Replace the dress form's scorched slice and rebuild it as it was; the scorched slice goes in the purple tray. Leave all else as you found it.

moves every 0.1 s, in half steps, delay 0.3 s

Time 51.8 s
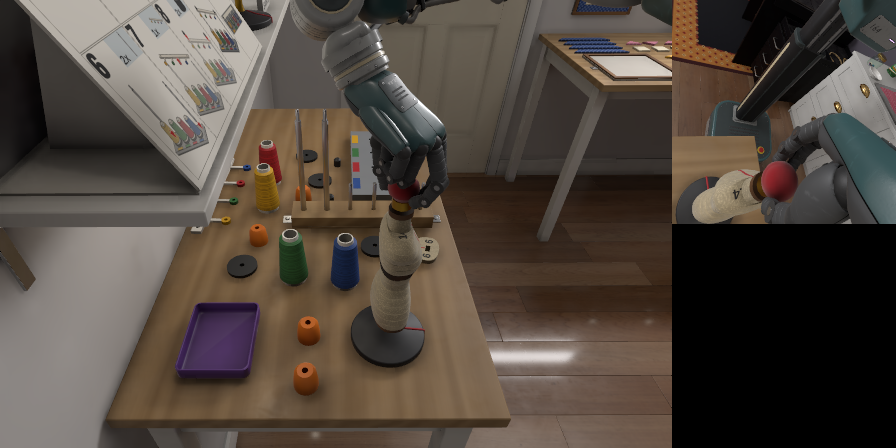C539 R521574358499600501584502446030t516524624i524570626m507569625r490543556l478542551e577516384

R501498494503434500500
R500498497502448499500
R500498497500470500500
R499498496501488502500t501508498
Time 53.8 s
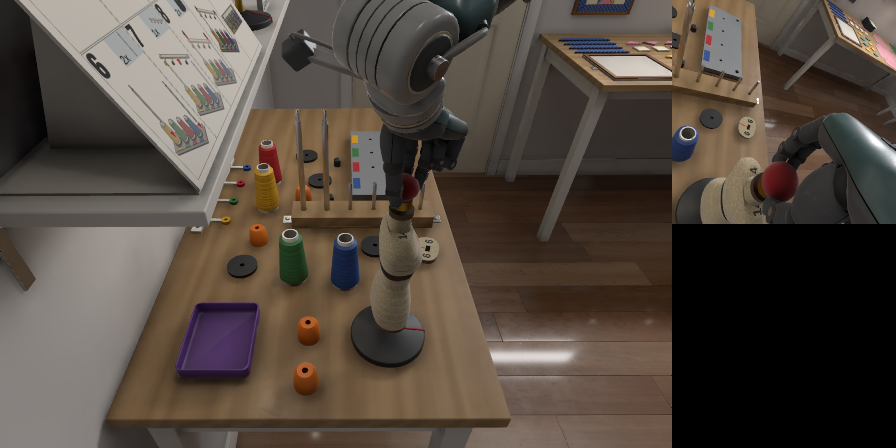C539 R522574358499600498545502589030t515524624i524570626m507569625r490543556l478542551e576508380

R502498496500426500500
R503498498500426500500
R503498498500434500500
R502498496500448500500
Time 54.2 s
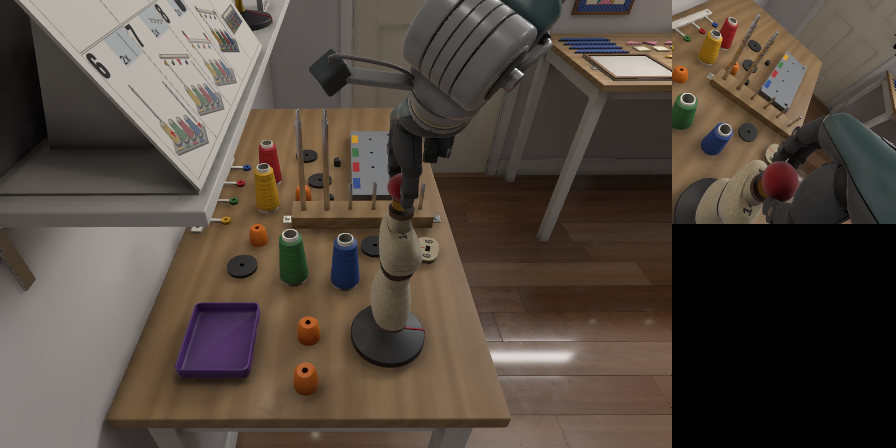C539 R522574359500600499494501600030t515524624i524570626m507569625r490543556l478542551e584509385

R502498496500470500500
hold
hold
hold
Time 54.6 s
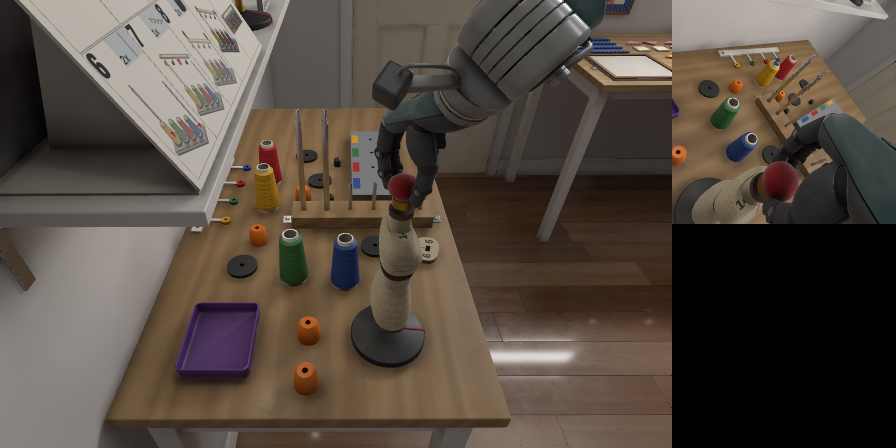C539 R522574359501600499456502590030t515524624i524570626m507569625r490543556l478542551e595514390

hold
hold
hold
hold
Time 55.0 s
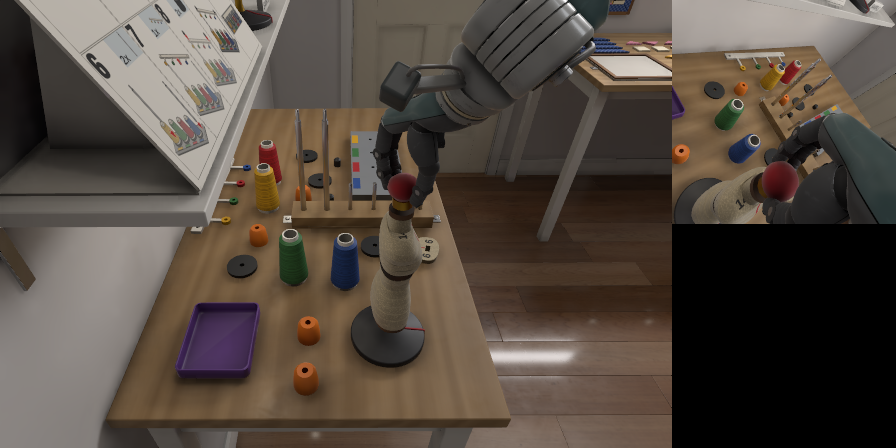C539 R522574359501600499452501588030t515524624i524570626m507569625r490543556l478542551e596514391

R500498497
R502496499
R502494499
hold
R500496497
R500496497t502509498
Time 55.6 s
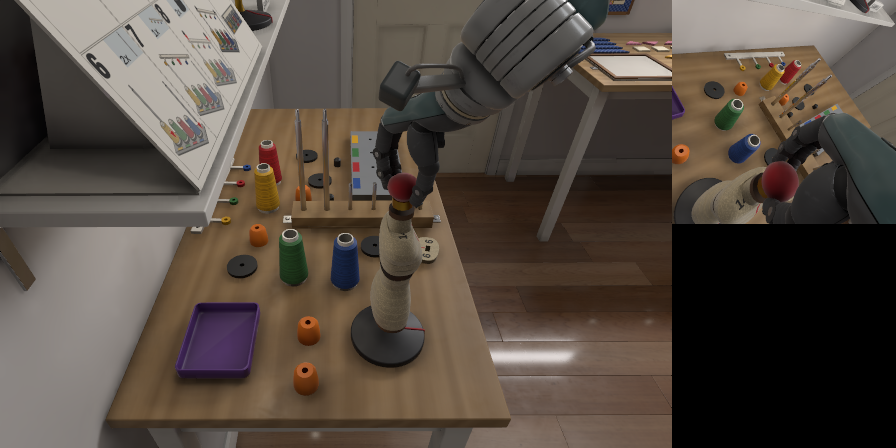C539 R522574359501600499452502588030t515524624i524570626m507569625r490543556l478542551e596514391

R500494497
hold
R503496498
R503496498
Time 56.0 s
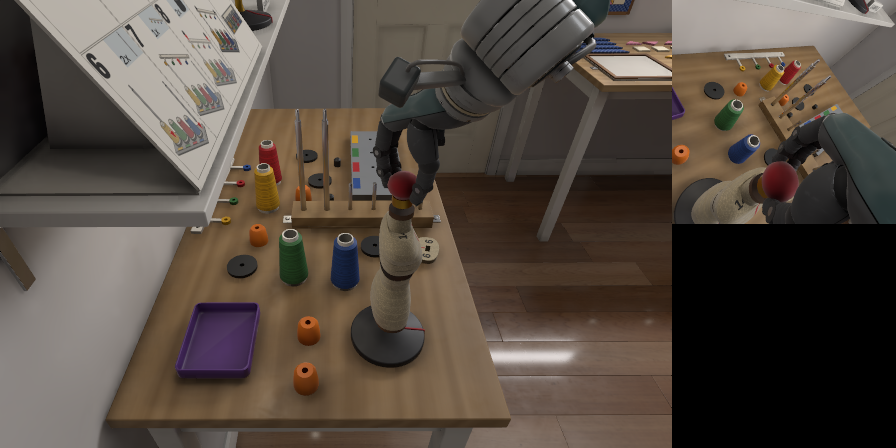C539 R522574359501600499452502588030t515524624i524570626m507569625r490543556l478542551e596514391

hold
R500494497
R500494497
R500492497
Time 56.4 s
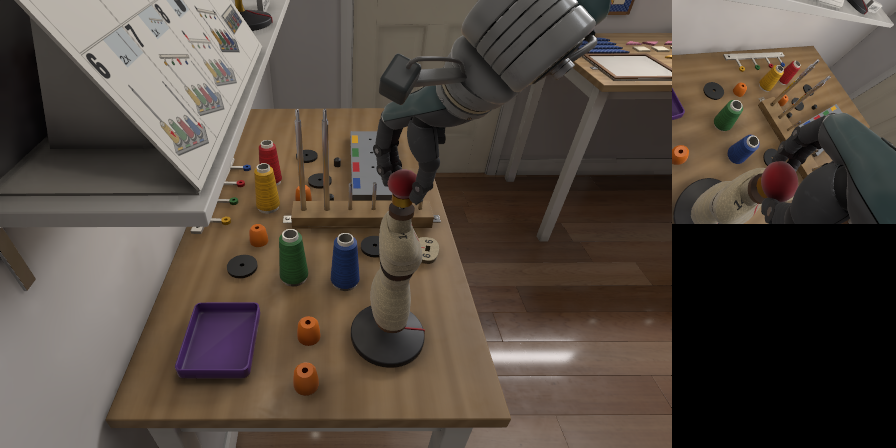C539 R522573359501600499452502588030t516524624i524570626m507569625r490543556l478542551e597514391

hold
R503494498
hold
hold
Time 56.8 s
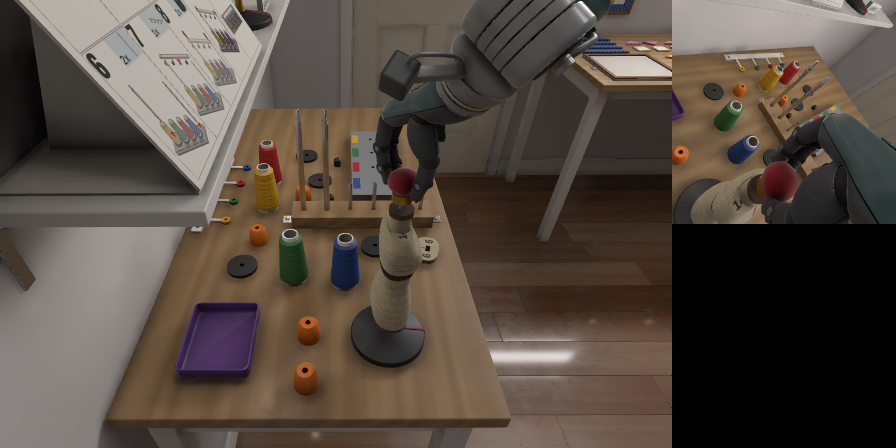C539 R522572359501600499452502588030t516524624i524570626m507569625r490543556l478542551e597514391

hold
R512498504
R523496508
R531496512
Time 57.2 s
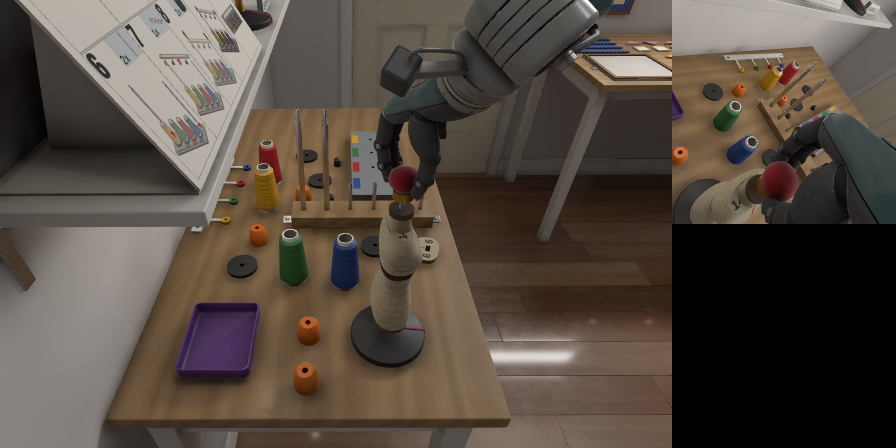C539 R522572359501600499452502588030t516524624i524570626m507569625r490543556l478542551e597514391

R530496511
R519498506
Rt500509498
hold
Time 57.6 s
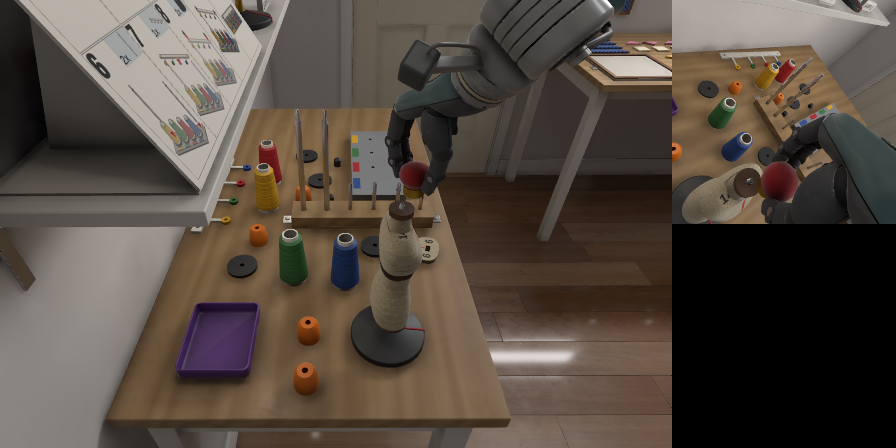C539 R526571361501600499452502588030t516524624i524570626m507569625r490543556l478542551e601516392

hold
hold
R498478504500498500500
R491466511500494500500
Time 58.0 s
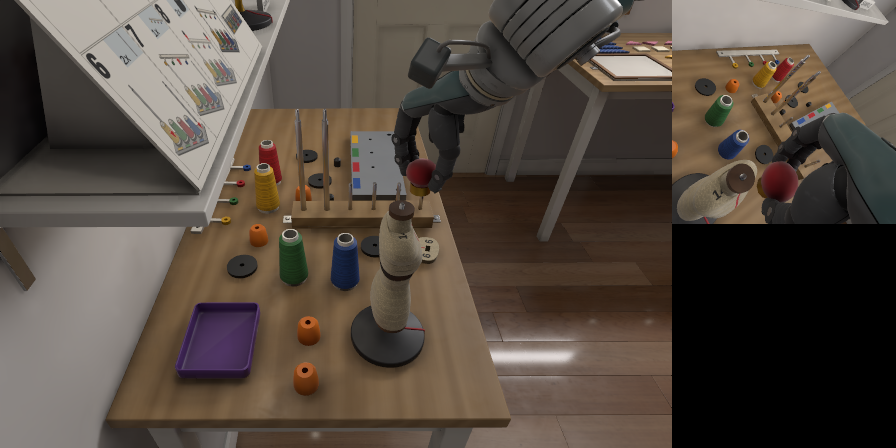C539 R527571362501600499452502588030t515524624i524569626m507569625r490543556l478542551e604517393

R476496532500488500500
R463544548500482500500
R457576560500478500500
R456580563501476502500
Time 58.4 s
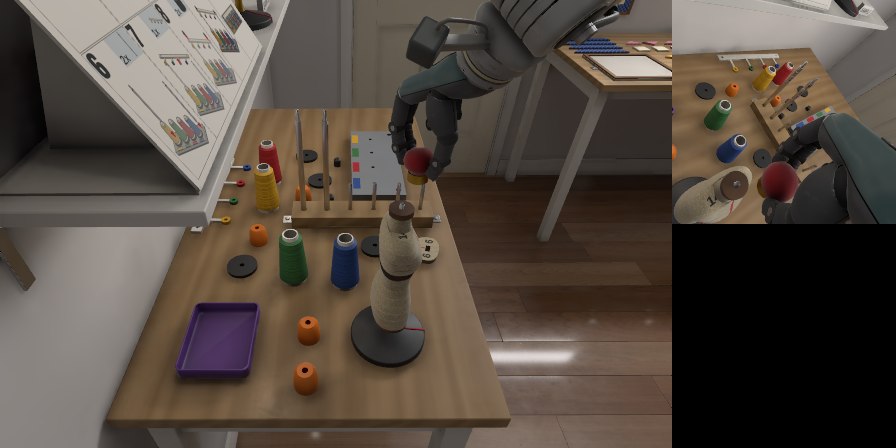C539 R526567364501600498450502586030t515524624i524569626m507569625r490543556l478542551e605517393

R457580560501476502500e507542507
R457578560501476502500
R457580560501476502500
R457580560501476502500
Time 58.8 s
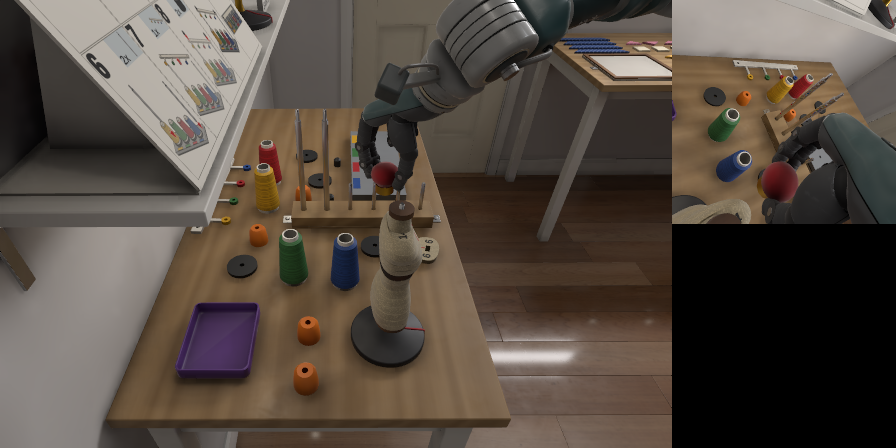C539 R517582376502600498437502578030t515524624i524569626m507569625r490543556l478542551e606523394

R457580560501478502500
R457580560501478502500e468522496
R457578560501476502500
R457580560501476502500
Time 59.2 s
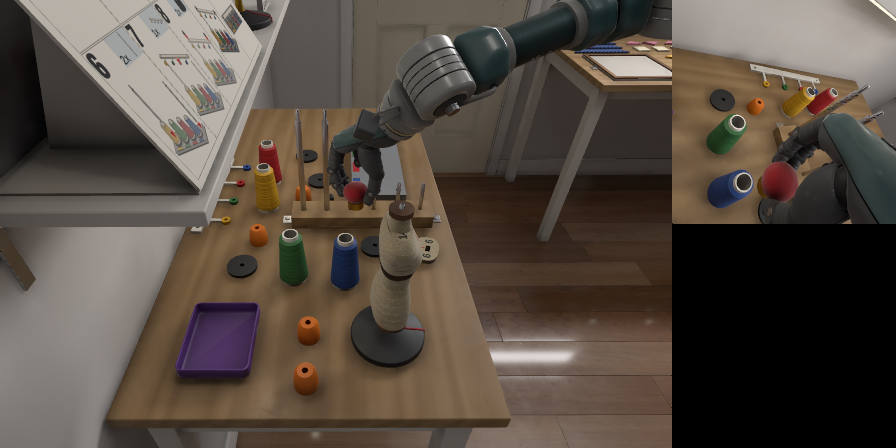C539 R507598389502600498425503566030t515524624i524569626m507569625r490543556l478542551e604528395

R457580557501478502500
R463586551501480502500
R472594537501486502500
R481598525501490502500
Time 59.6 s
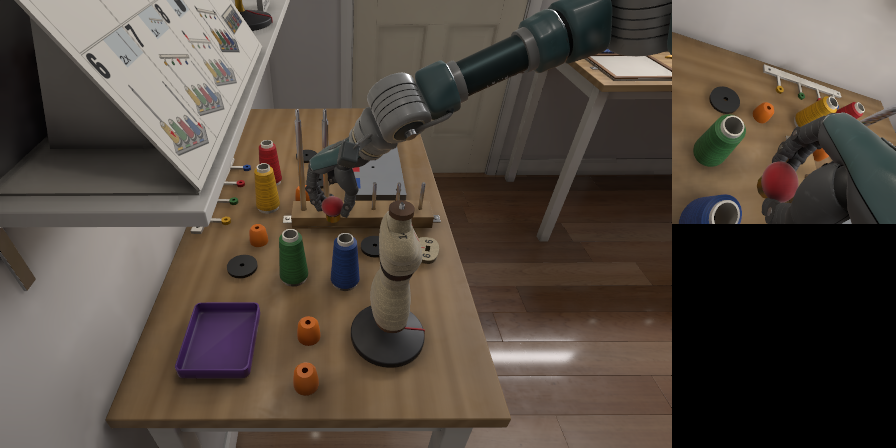C539 R498614401502600499416502554030t515524624i524569626m507569625r490543556l478542551e596532393

R493586510
R500564503
R502534496
R502512496
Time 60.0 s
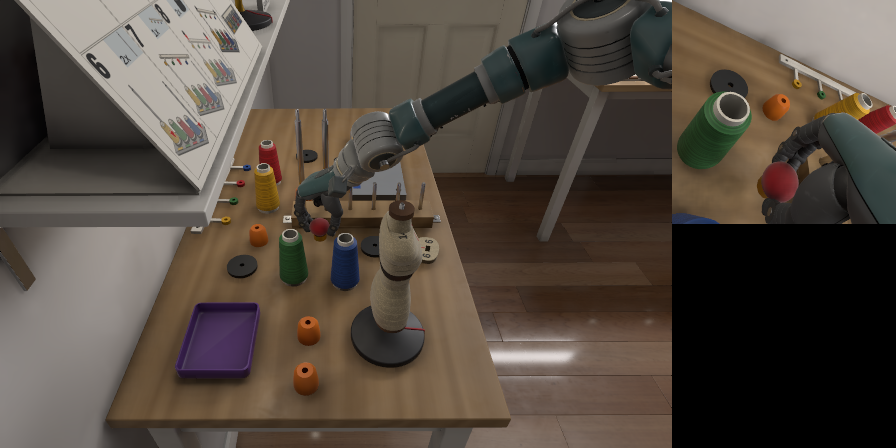C539 R492634409502600499411502546030t515524624i524569626m507569625r490543556l478542551e584539389

hold
hold
hold
R502500496
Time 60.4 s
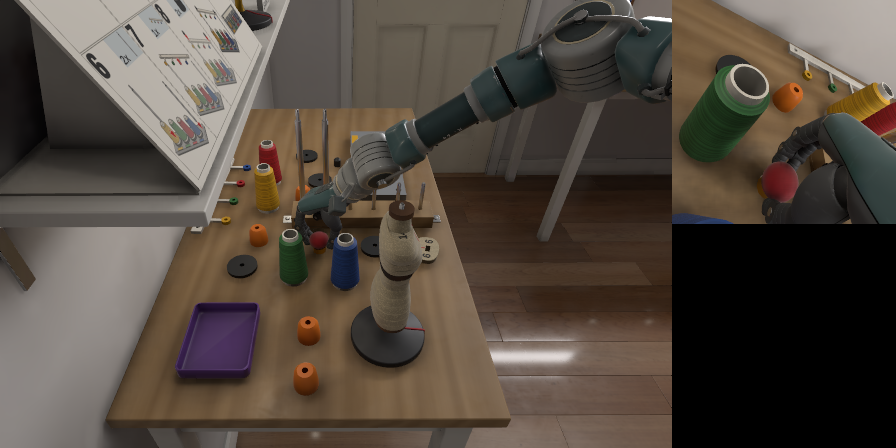C539 R491640409501600499411502546030t515524624i524569626m507569625r490543556l478542551e580544387

R502504496
R502508496
R504508495
R504506495
R502496496
R502496496
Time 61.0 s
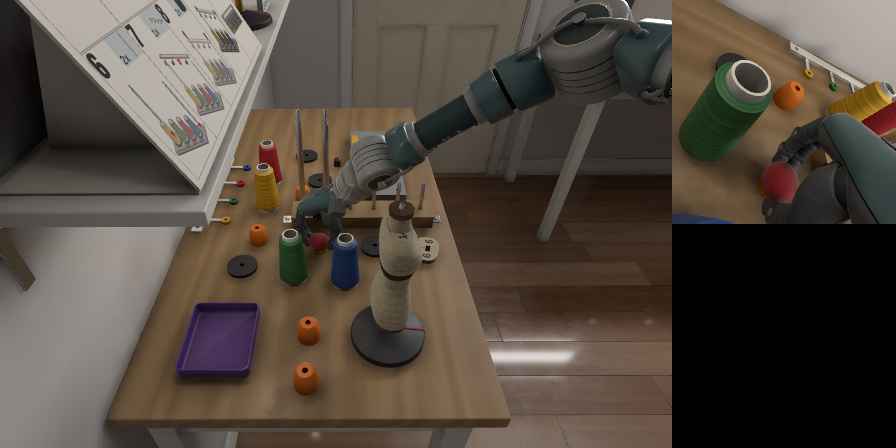C539 R491642409501600499411502546030t515524624i524569626m507569625r490543556l478542551e580545387

hold
hold
hold
hold
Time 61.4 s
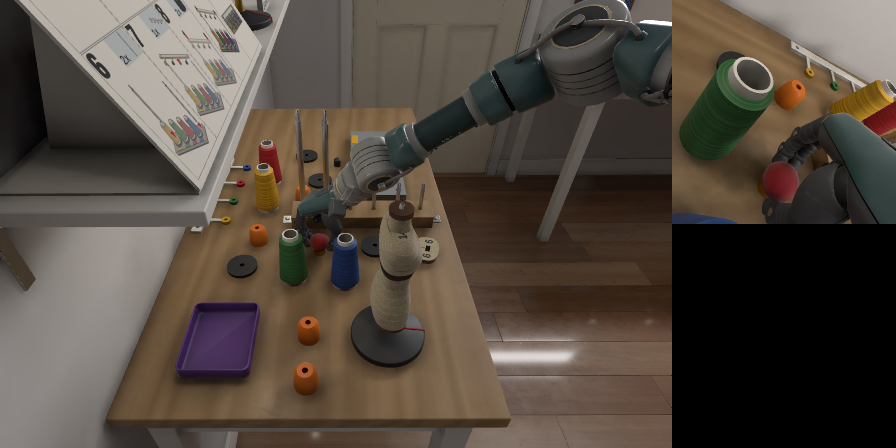C539 R491642409501600499411502546030t515524624i524569626m507569625r490543556l478542551e580545387

hold
R502496496
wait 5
R504496495
hold
hold
R504498495
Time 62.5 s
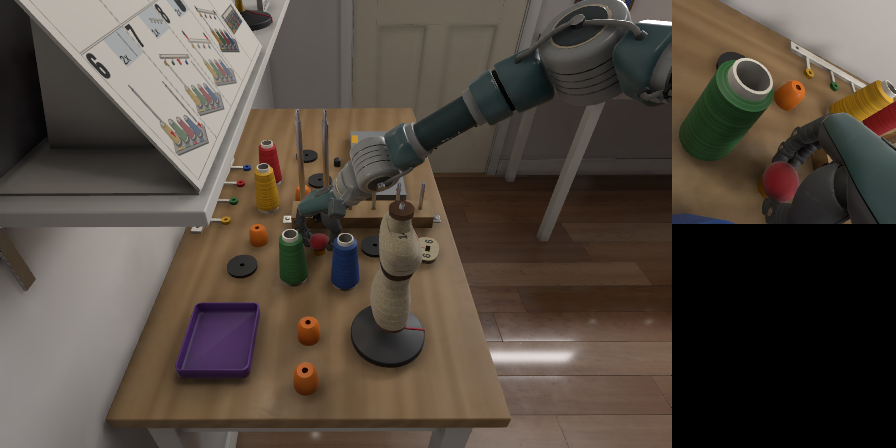C539 R491642409501600499411502546030t515524624i524569626m507569625r490543556l478542551e580545387

hold
Rt500506499i500496499m499497499
Rt500502500i500499500m500499500
Rt500499500i500501500m500501500
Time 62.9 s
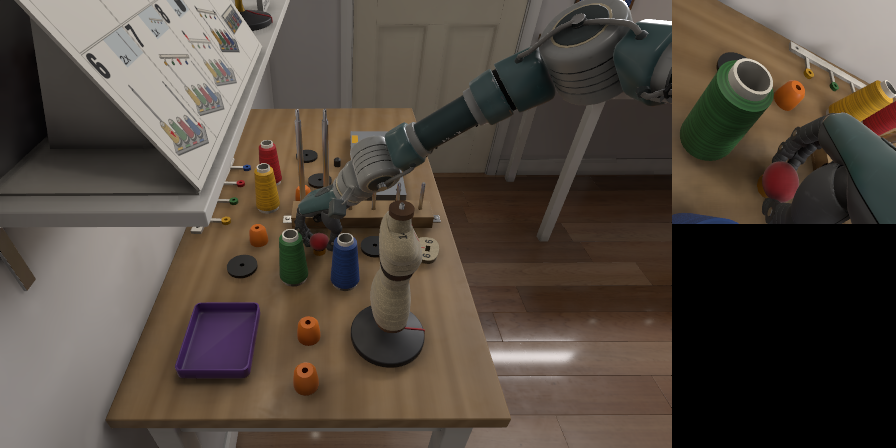C539 R491642409501600499411502546030t515524624i524569626m507569625r490543556l478542551e580545387

Rt500499500i500502500m501502500
Rt500498500i500502500m500502500
Rt500498500i500502500m500503500
Rt500495500i500507500m500505500r500499502l500499501
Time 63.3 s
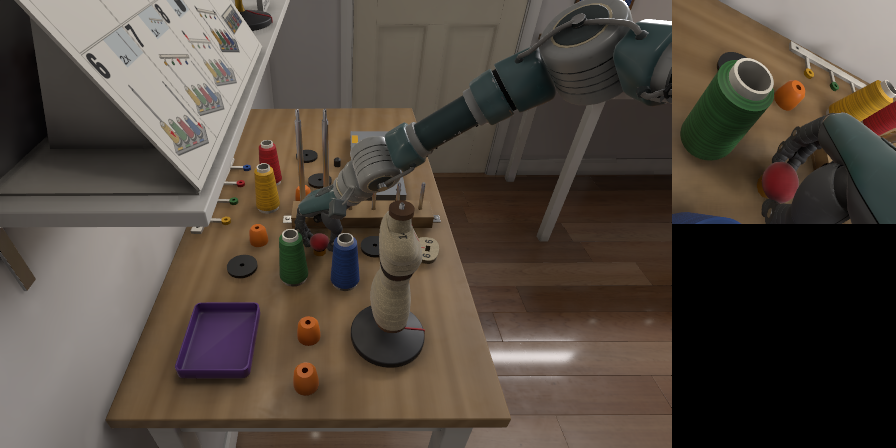C539 R491642409501600499411502546032t515522624i524570626m506570625r490543556l478542551e580545387

Rt500492500i500509500m500508500r500497503
Rt500494500r500498506l501498505
Ri500503499r500499504l501499504
Rr500500503l501498504
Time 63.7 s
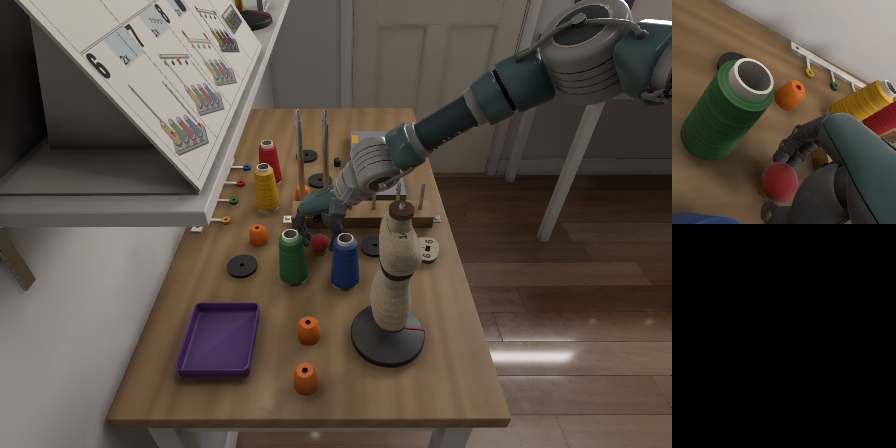C539 R491642409501600499411502546040t515519624i524575626m506574625r490542557l478541551e580545387

Rr500501504l500500504
Rl500500504
hold
R502496496r500500502
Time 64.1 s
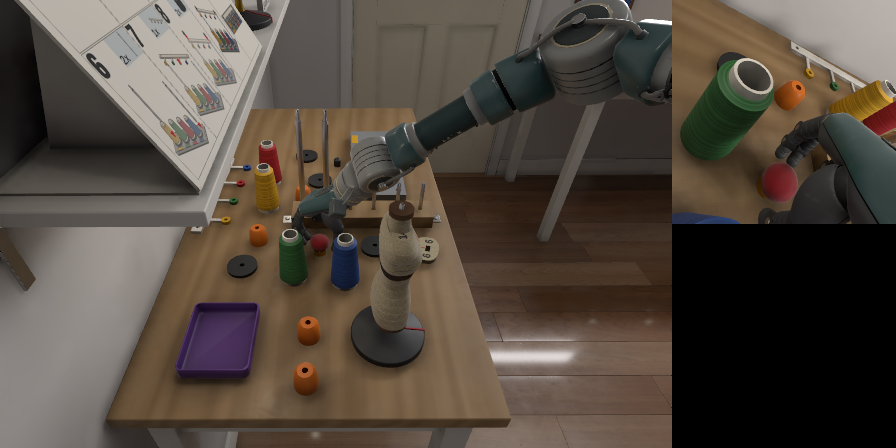C539 R491642409501600499411502546050t515514624i524580625m506579625r490540562l479539556e580545387

R502482496
R502468496r500499501
R504462495
R504464495
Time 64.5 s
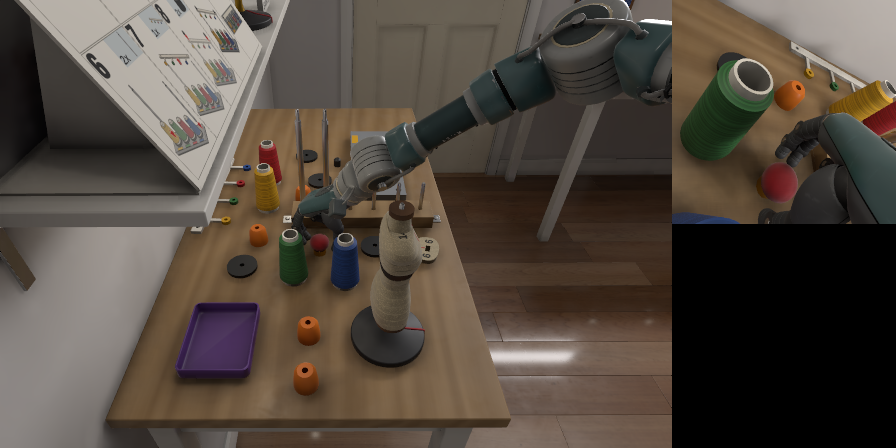C539 R491641409501600499411502546050t515514624i524580625m506579625r490541566l479539559e580545387

R502476496
hold
hold
hold
